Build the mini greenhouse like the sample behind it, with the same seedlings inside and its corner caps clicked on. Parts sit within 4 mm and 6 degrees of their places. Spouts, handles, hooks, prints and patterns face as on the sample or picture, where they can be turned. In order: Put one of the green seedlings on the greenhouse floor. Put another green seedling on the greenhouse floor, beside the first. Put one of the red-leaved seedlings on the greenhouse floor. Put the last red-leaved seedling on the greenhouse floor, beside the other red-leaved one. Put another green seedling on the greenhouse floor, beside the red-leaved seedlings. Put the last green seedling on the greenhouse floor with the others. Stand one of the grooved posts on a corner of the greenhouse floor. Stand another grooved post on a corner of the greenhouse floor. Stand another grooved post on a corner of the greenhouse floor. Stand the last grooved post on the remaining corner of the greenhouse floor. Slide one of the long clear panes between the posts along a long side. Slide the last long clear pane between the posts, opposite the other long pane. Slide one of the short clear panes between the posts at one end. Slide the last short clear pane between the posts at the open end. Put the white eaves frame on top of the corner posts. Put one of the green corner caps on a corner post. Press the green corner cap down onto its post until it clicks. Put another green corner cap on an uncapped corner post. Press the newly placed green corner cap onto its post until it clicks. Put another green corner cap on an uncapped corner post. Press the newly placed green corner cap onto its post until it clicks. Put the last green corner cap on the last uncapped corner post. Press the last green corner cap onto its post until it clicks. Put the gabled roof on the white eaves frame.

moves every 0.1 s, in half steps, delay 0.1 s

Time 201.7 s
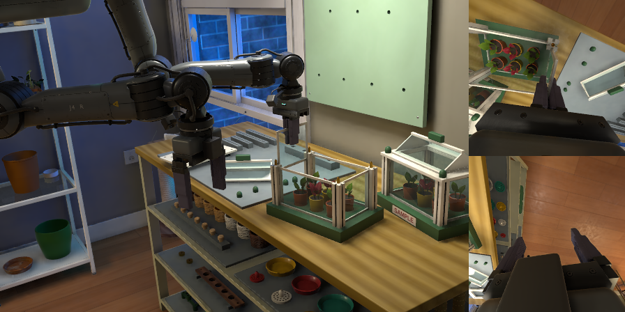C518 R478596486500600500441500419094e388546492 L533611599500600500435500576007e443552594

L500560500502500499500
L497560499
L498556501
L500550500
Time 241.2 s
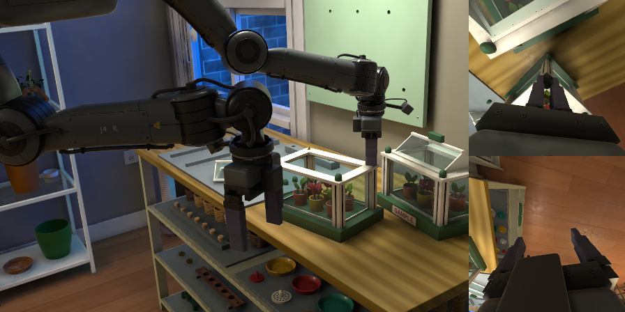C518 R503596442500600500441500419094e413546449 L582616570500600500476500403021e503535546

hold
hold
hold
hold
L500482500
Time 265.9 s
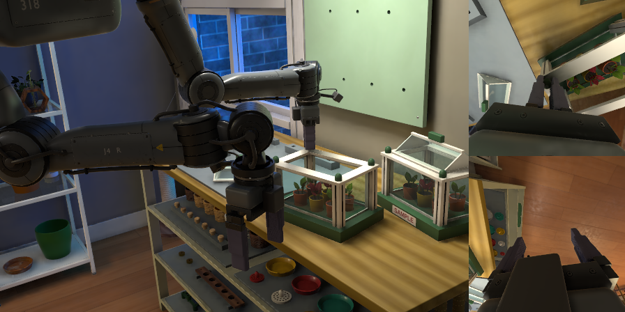C518 R503605442500600500441500419094e413555449 L547616611500600500501500400016e476557564

L500504500
L500502500500500500510
L500500500500500500508
hold
hold
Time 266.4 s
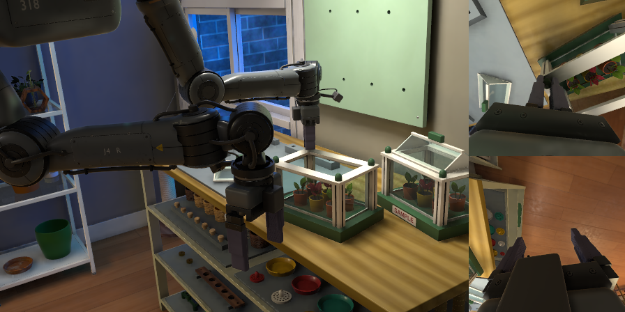C518 R503605442500600500441500419094e413555449 L547616611500600500501500400016e476557564

hold
hold
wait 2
L498482501
L498466501500500500476
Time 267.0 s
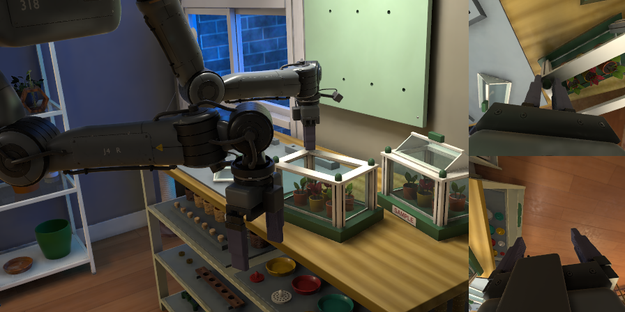C518 R503605442500600500441500419094e413555449 L547615611500600500501500400024e475557565

L500474500
hold
hold
hold
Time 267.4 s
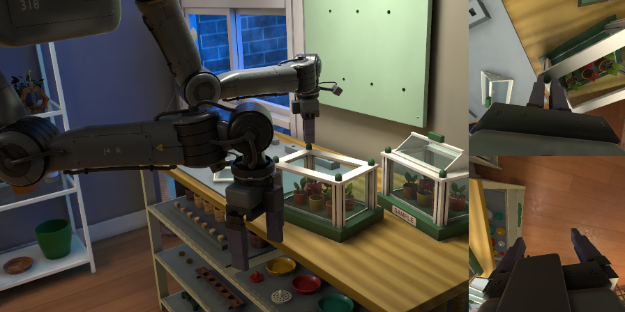C518 R503605442500600500441500419094e413555449 L547612611500600500501500400000e474557567

hold
hold
hold
L497508499
L495518498
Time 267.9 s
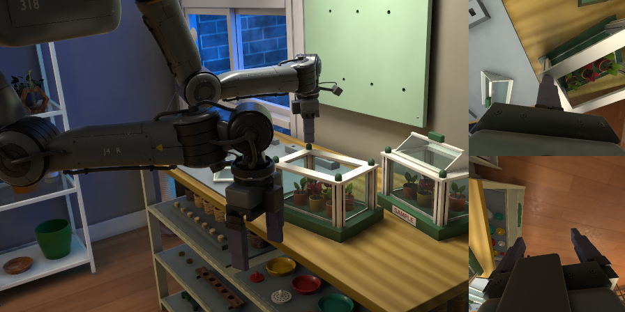C518 R503605442500600500441500419094e413555449 L547612611500600500501500400000e474557567

L492522497
L488528495
L485536492
L482544491
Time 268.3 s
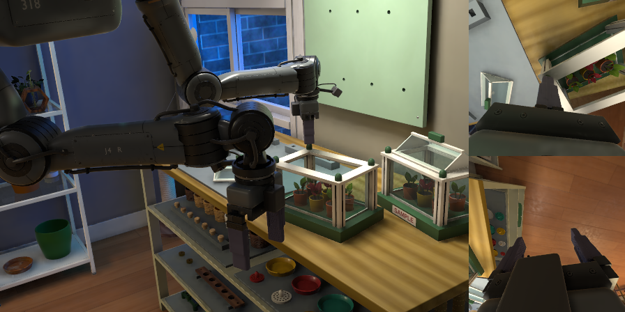C518 R504605443500600500441500419094e413555449 L547613611501600501501501400000e474557565

L480544490
hold
hold
hold
L485534492
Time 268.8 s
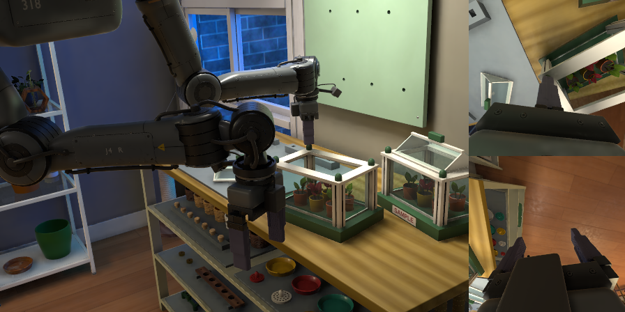C518 R504605443500600500441500419094e413555449 L547613611502600501501501400000e473558565

L490524494
L494514496
L497504499499500503534
L500490500
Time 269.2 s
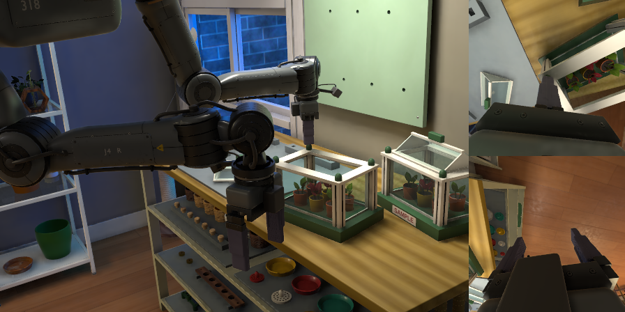C518 R503605442500600500441500419094e413555449 L546613611500600501501501400000e474557567

L500480500
L501482502
hold
hold
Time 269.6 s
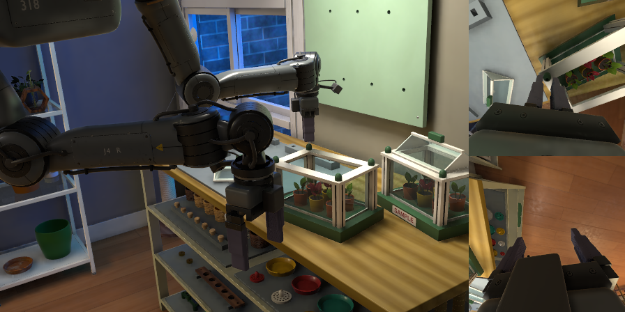C518 R503605442500600500441500419094e413555449 L546610611500600500501500400033e473557569

hold
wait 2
L493482508
L482466518
L464474540500502500500
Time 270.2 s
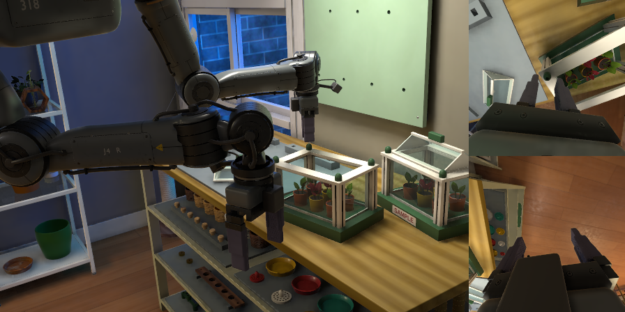C518 R503605442500600500441500419094e413555449 L545607612500600500501500400034e471557572

L445496556498506501500
L434516566498506501500
L432526571500506500500
L432530571500506500500
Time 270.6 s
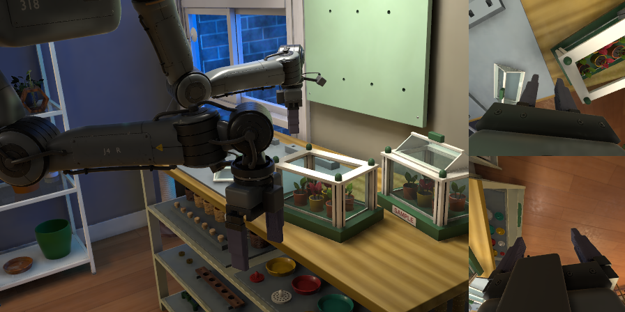C518 R503605442500600500441500419094e413555449 L533607625500600500497500400034e466558573

L431532569500506500500
L432532571500506500500
L432532571501506502500
L430530572503506501500
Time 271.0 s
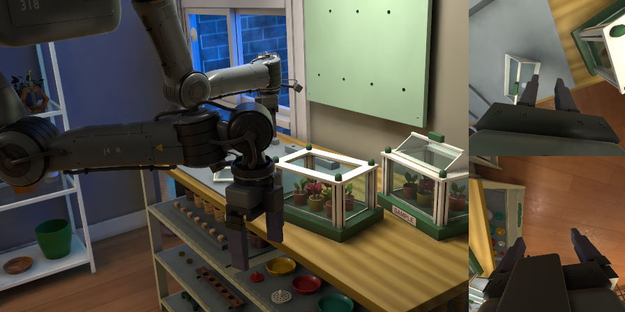C518 R503605442500600500441500419094e413555449 L518614641500600499493499400034e467558573

L430530572502506499500
L434534570500506500500
L439538563501506502500
L458542545503504501500
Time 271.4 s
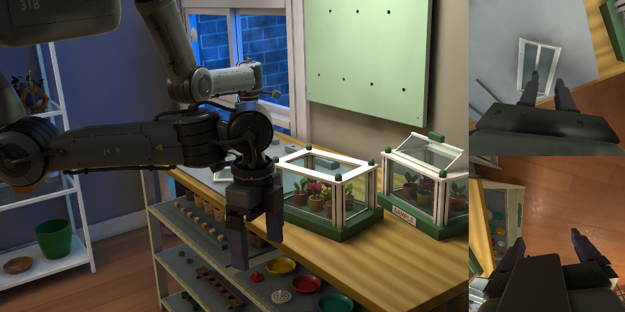C518 R503605442500600500441500419094e413555449 L502622657500600499488499401034e469555578

L477540525
L491524509
hold
hold
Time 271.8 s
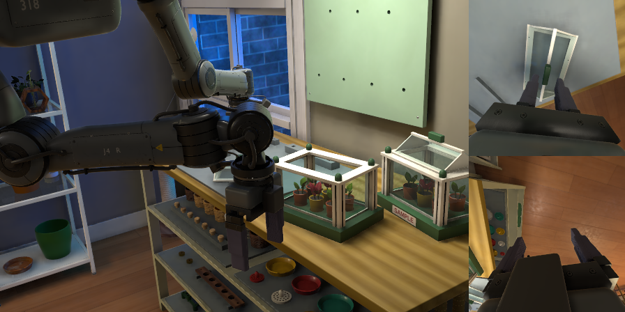C518 R503605442500600500441500419094e413555449 L497628662500600500486500401034e471554580

L500500500500500500500
hold
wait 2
L500524500e501500502
L501546502
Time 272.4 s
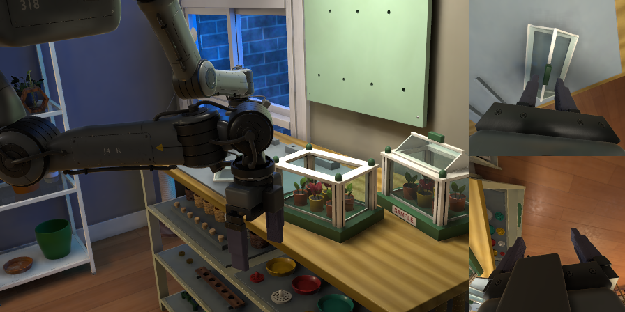C518 R503605442500600500441500419094e413555449 L498629662500600500486500401034e471554580

L500546500
L502534499
L502520499
hold
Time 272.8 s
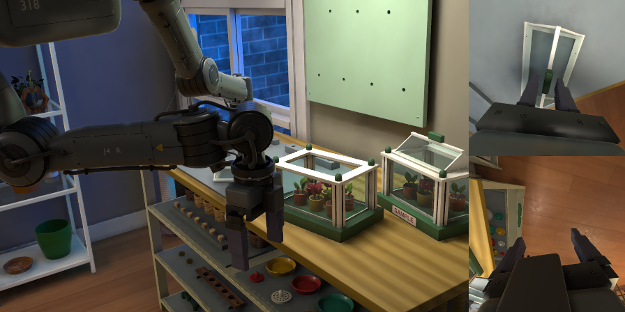C518 R503605442500600500441500419094e413555449 L498638662500600500486500401034e473553582

hold
L500500500500500500466
hold
hold
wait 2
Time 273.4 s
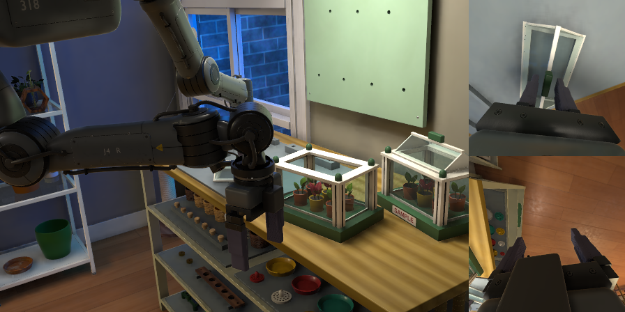C518 R503605442500600500441500419094e413555449 L498638662500600500486500401033e473553582

hold
hold
hold
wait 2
L500472500
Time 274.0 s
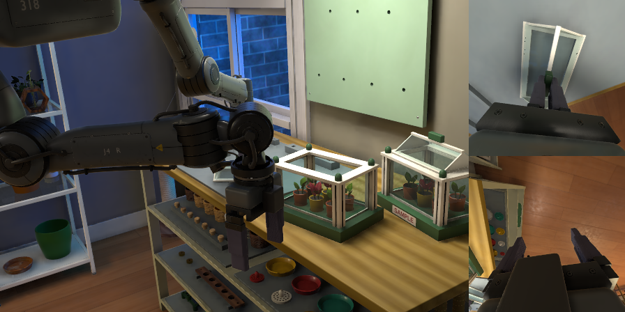C518 R503605442500600500441500419094e413555449 L498638662500600500486500401013e473553582

L498440501
L499416503
L501400502
L502394499
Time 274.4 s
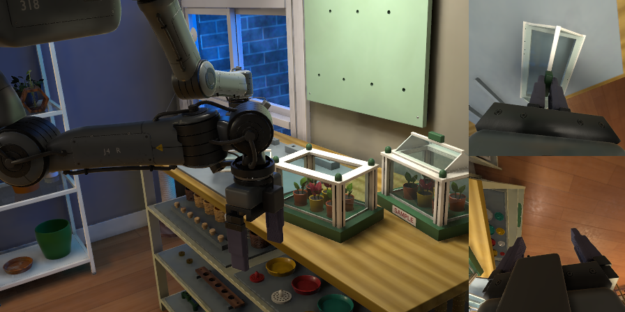C518 R503605442500600500441500419094e413555449 L497624662500600500486500401013e468555580

L503396496500502500500
L511402481498506501500
L523408464498510501500
L535426445498514501500e469504495
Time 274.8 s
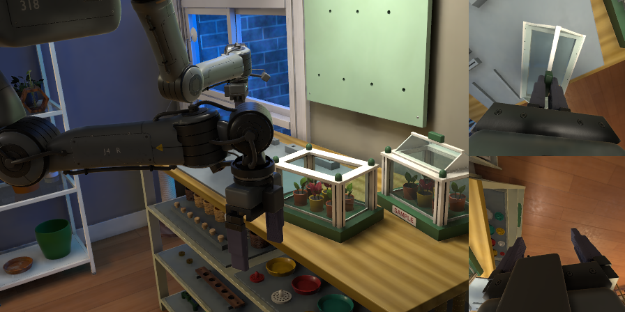C518 R503605442500600500441500419094e413555449 L500601659500600500483500401013e458556582

L547446428498518501500e477506485
L554466418500520500500e482508482
L554478416499520498500
L557488412497522499500
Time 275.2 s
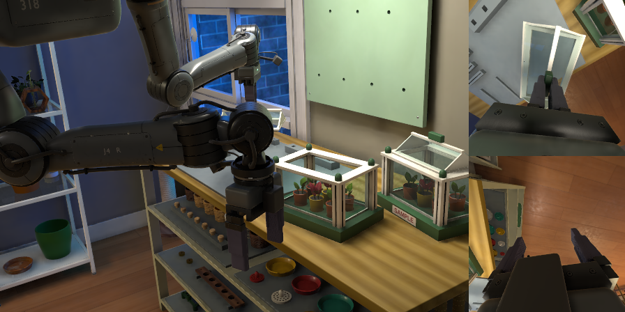C518 R503605442500600500441500419094e413555449 L510590643500600501470501405013e454557578

L559494411498522501500
L557500412500522500500
L557504412500522500500
L559504411500522500500
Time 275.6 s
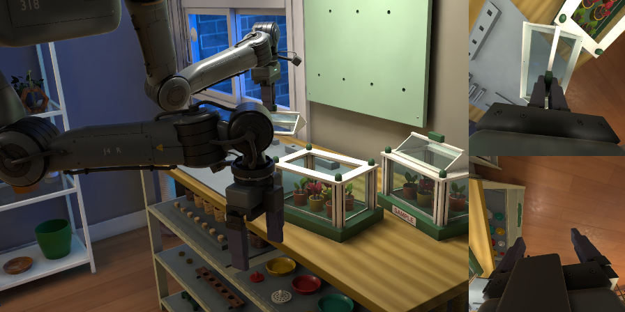C518 R503605442500600500441500419094e413555449 L523589623500600500454500411013e454559574

L557500412499522498500
L557500412497522499500
L557498412498522501500
L558496414500522500500
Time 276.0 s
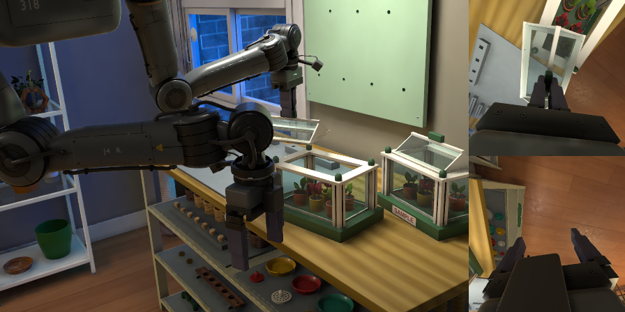C518 R503605442500600500441500419094e413555449 L536590603500600500440500420013e458559571

L558496414499522498500
L554504416499520498500
L549514427500518500500
L531526454500512500500
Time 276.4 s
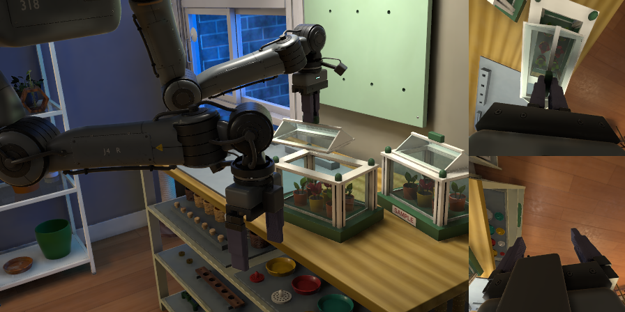C518 R503605442500600500441500419094e413555449 L548590584500600500427500431013e466559568

L514532478
L501524493
hold
L501500502
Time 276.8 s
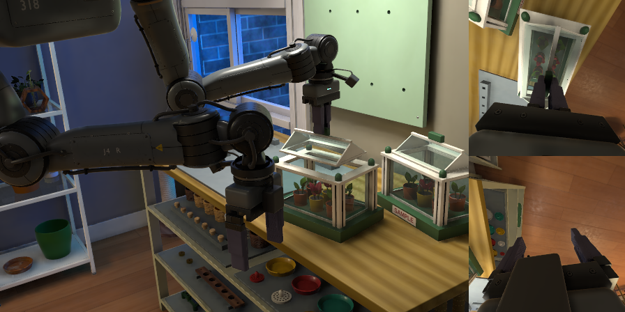C518 R503605442500600500441500419094e413555449 L551596580500600500425500434013e466559565

L500500500500502500500
hold
hold
hold
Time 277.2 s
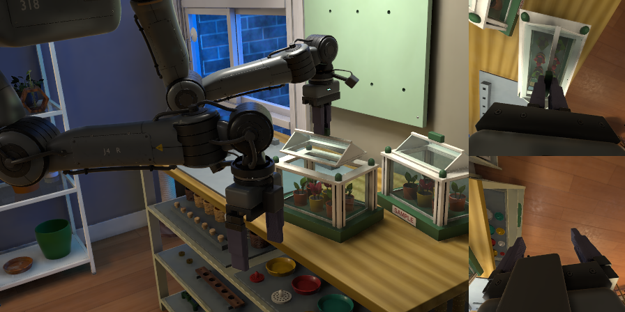C518 R503605442500600500441500419094e413555449 L551596580500600500424500435013e466559565

L500506500
L500514500
L500518500
L500518500
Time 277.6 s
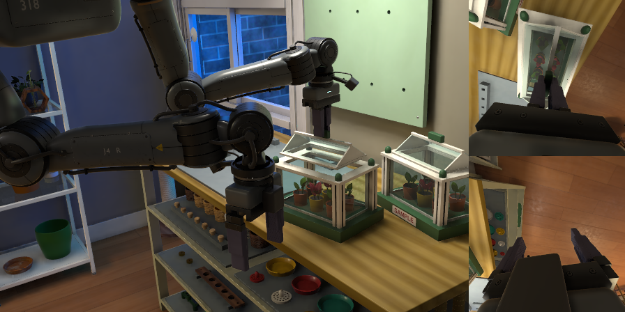C518 R503605442500600500441500419094e413555449 L551598580500600500424500434013e466560564

L499516498
L500516500
L500516500
L500514500
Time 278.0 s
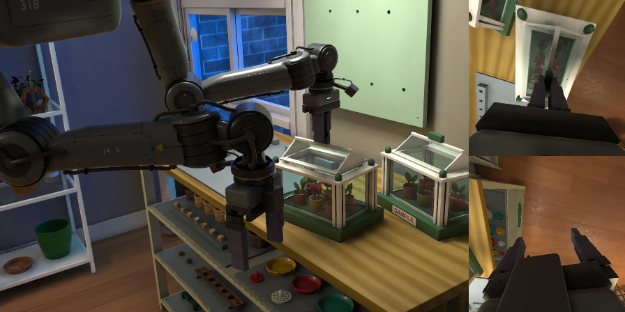C518 R503605442500600500441500419094e413555449 L551602579500600500424500434013e465560563

L500508500
hold
hold
L500500500500500500517
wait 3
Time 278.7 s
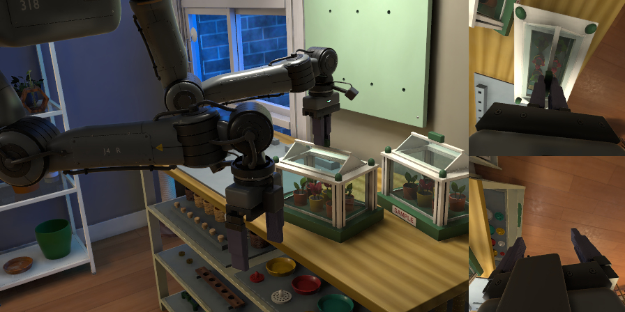C518 R503605442500600500441500419094e413555449 L551603579500600500424500435013e465560562

hold
hold
hold
hold
L499474498
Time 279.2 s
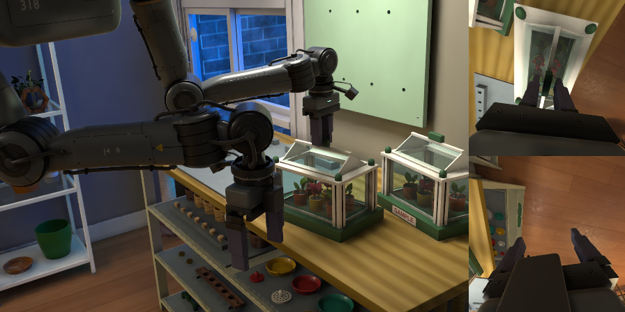C518 R503605442500600500441500419094e413555449 L551603579500600500424500434030e465560562

L493448495
L470446484
L442458468
L422472454
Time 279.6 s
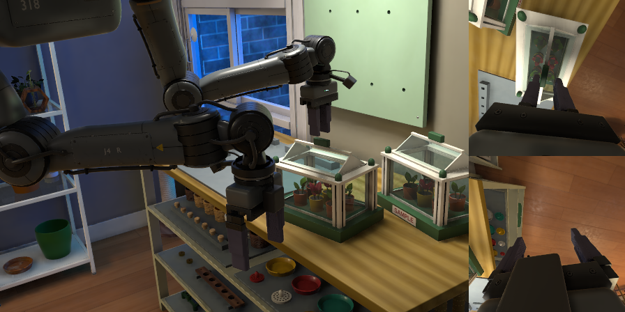C518 R503605442500600500441500419094e413555449 L547593577500600500424501434030e459560567

L415484448
L425492456
L445496469
L472496485
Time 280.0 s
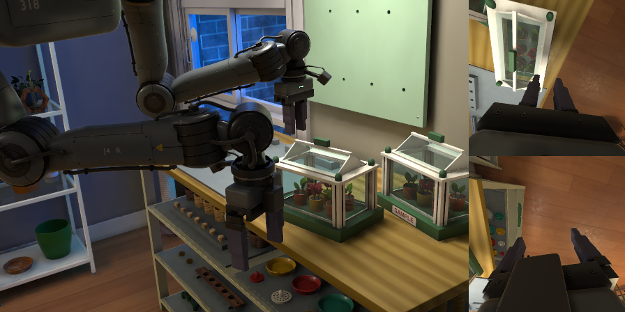C518 R503605442500600500441500419094e413555449 L530590567500600500424501435030e444560570

hold
L502500499
hold
hold
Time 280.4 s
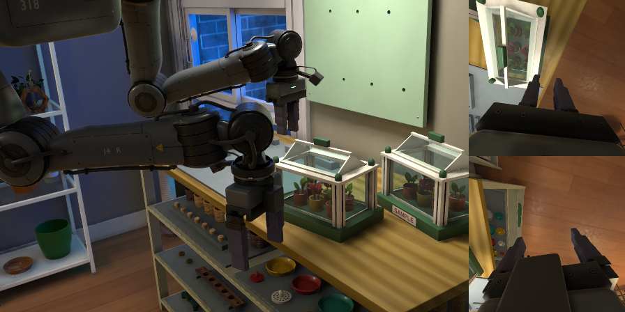C518 R503605442500600500441500419094e413555449 L528590565500600500424500434030e443559570

L500500500
hold
hold
hold
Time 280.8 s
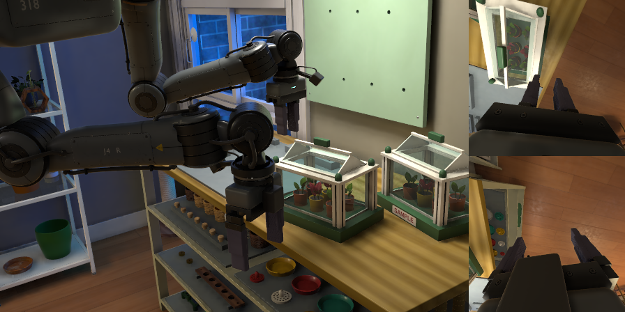C518 R503605442500600500441500419094e413555449 L528590565500600500424500435030e443559570

hold
hold
hold
hold
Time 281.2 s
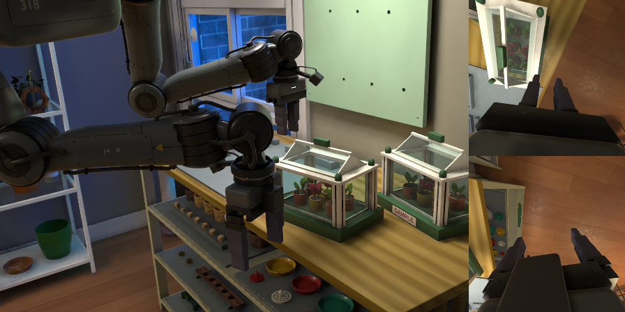C518 R503605442500600500441500419094e413555449 L528590565500600500424500435030e443559570

done
